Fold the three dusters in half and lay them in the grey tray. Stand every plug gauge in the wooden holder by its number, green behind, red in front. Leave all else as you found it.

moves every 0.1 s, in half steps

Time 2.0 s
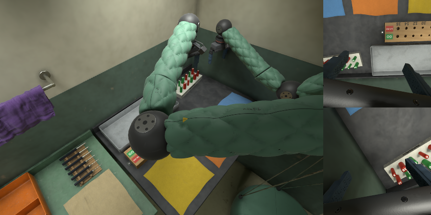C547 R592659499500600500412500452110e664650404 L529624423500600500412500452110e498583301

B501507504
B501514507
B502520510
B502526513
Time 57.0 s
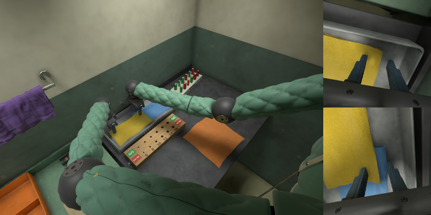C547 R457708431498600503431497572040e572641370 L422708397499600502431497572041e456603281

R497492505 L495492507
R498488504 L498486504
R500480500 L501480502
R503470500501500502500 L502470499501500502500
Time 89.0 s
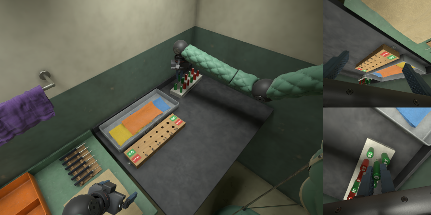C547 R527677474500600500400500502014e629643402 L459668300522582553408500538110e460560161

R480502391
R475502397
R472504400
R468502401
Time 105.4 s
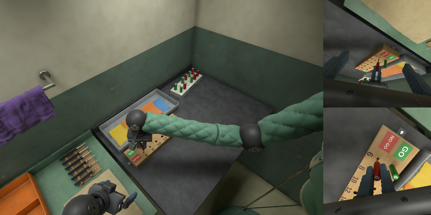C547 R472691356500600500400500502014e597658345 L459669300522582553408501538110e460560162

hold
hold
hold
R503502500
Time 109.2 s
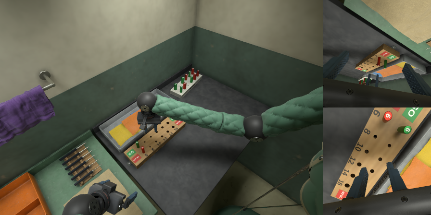C547 R483686378500600500400500502039e605659357 L459668300522582553408500538110e460560162

R546492587
R546492587e523490551
R547492591e523488554
R546492590e522488550
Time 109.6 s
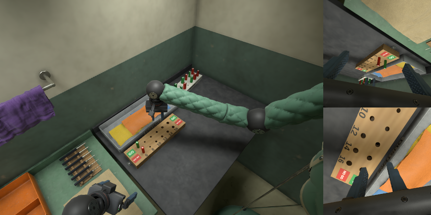C547 R493685398500600500400500502039e612658367 L459668300522582553408500538110e460560162

R546492587e521488545
R547492589e519486547
R543494584e518486542
R545496586e517486544
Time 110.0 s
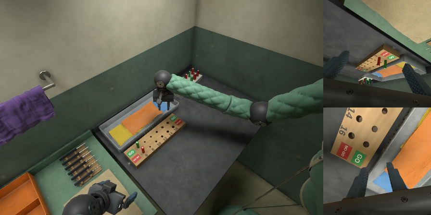C547 R501684414500600499400500502039e619656376 L459668300522582553408500538110e460560162

R545496586e517484544
R543496584
R545496586
R544496581
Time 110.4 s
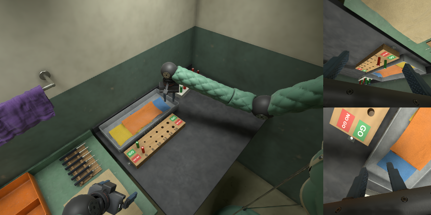C547 R509684432500600499400500502039e624654384 L459668300522582553408500538110e460560161

R546496584
R545496583
R546498587
R545498588
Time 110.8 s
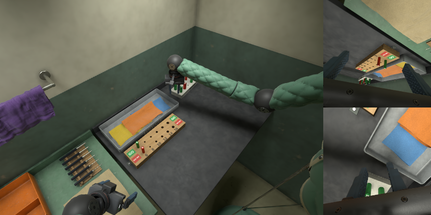C547 R519684452500600499400500502039e629651392 L459668300522582553408500538110e460560161

R550498597e512468548
R550498597e511466549
R553500602
R555500603
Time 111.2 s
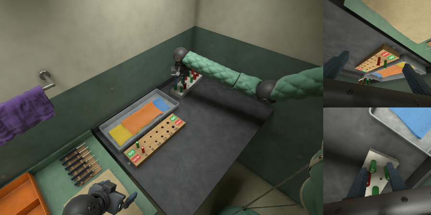C547 R529684472500600499400500502039e634645401 L459669300522582553408500538110e460560161

R555500603
R552502597
R551502596
R550504594
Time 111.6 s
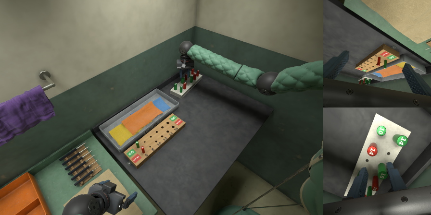C547 R539685493500600499400500502039e636639410 L459668300522582553408500538110e460560161

R546502590
R542504583
R539504572
R536506564
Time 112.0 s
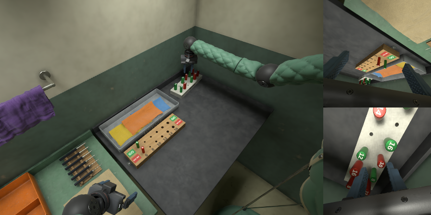C547 R546687507500600499400500502039e635632417 L459668300522582553408500538110e460560161

R529506552
R523508539
R515508527
R510512515
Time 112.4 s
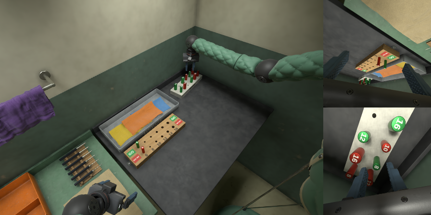C547 R551689516500600499400500502039e634627420 L459668300522582553408500538110e460560161

R507522505
R504532502
R502544499
R502544499
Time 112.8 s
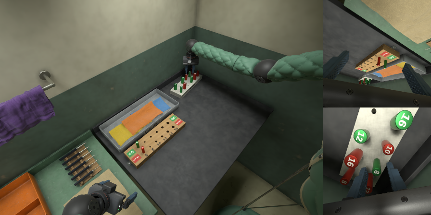C547 R551697517500600499400500502039e632627420 L459668300522582553408500538110e460560161

R504528499
R504508499
hold
hold
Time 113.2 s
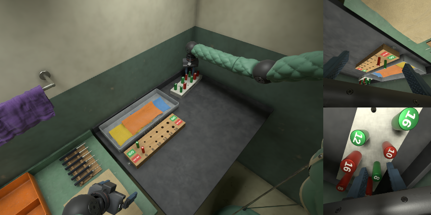C547 R551700517500600500400500502039e631627419 L459668300522582553408500538110e460560161

R503496500501500502494
hold
R504498499500500500494
R504498499500500500494
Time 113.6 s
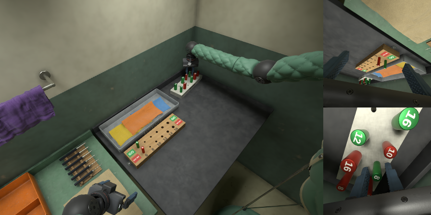C547 R551700517500600500400500502027e631628419 L459668300522582553408500538110e460560161

hold
R503496500500500500494
hold
R502496499500500500494
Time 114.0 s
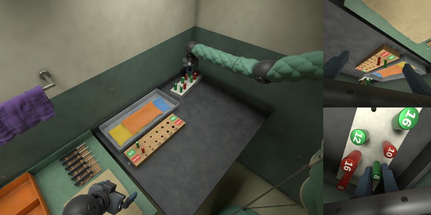C547 R551699517500600500400500502016e631627419 L459668300522582553408500538110e460560161

R503498497
R503498497500500500494
hold
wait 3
R503488500
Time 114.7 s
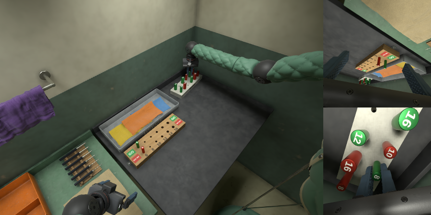C547 R551699517500600500400500502016e631628419 L459668300522582553408500538110e460560161

R503476500
R503460500
R504450499e496482514
R504434499
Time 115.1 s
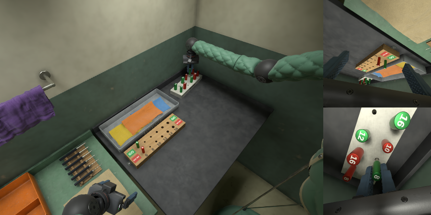C547 R551691517500600500400500502016e633627420 L459668300522582553408501538110e460560161

R503424495498500501500
R500426479
R499436459
R494456431
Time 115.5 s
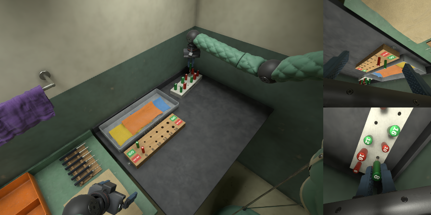C547 R551678512500600500400500502016e638628420 L459668300522582553408501538110e460560161

R485474412
R473490404
R463496411
R455500412
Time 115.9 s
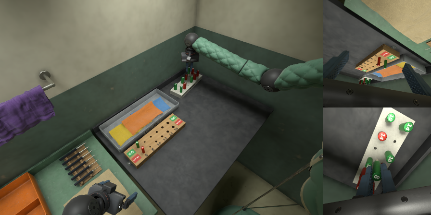C547 R545675493500600500400500502016e641637413 L459668300522582553408500538110e460560161

R451504410e474524470
R445504405e470522468
R445502405
R442500405
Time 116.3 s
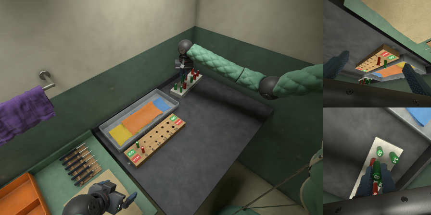C547 R533676474500600500400500502016e638642406 L459668300522582553408501538110e460560161

R442502405
R440504403
R442504405
R443502404
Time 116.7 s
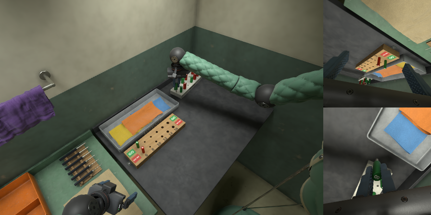C547 R522677457500600500400500502016e631648397 L459668300522582553408501538110e460560161

R449504404
R452506401e462516462
R455506402
R454506395
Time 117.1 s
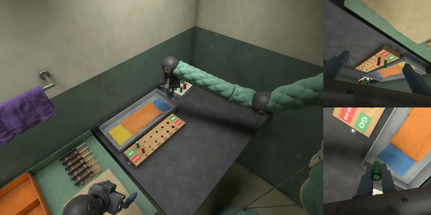C547 R510679434500600500400500502016e625652388 L459668300522582553408501538110e460560161

R457506395
R458508393
R457508395
R456508400
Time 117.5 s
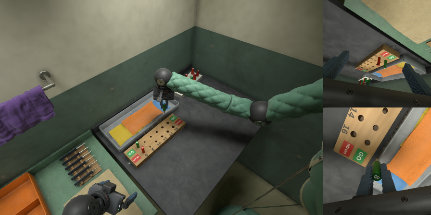C547 R500681412500600500400500502016e619656377 L459668300522582553408500538110e460560161

R458510402e459504456
R458512409
R458512417
R455512423
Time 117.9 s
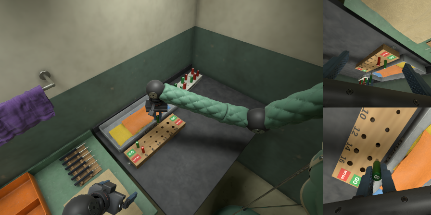C547 R491684394500600500400500502016e612658368 L459668300522582553408501538110e460560162

R455510433
R458510442
R457512444
R458512449
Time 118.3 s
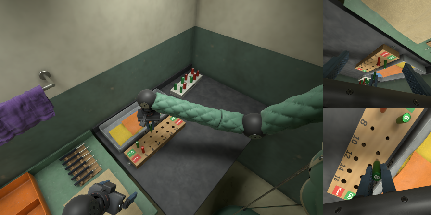C547 R481687381500600500400500502016e605657360 L459669300522582553408501538110e460560162

R460512450e455486478
R462512456e456484483
R467512462
R481508474
